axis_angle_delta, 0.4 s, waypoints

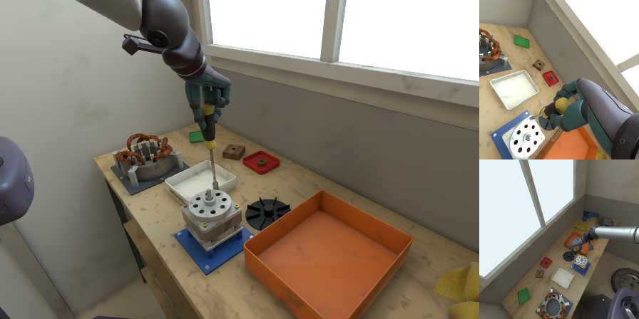R 507 -159 1130, 0 0 -100, 88 47 0, 25, tips 15 27 124, 24 68 126, 6 66 125, -10 43 56, -22 42 51. Base. Camera 221 -652 1360, 51 69 -51, 78 -62 -5

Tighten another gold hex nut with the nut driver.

position: -0.1 0.0 0.6; gripper: 1.0; thumb: 0.2 1.6 -0.5; index: -0.1 -1.0 -0.3; middle: 0.0 -0.7 -0.3; ring: 0.0 0.1 0.0; little: 0.1 -0.1 0.1
